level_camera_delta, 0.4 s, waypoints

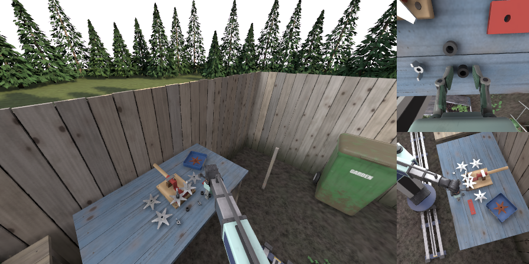R 77 821 592, 0 100 0, 69 0 73, 42. Base. Camera 840, 0 48 88, 100 0 0

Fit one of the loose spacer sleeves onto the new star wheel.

R500502500500500500460 B500500500
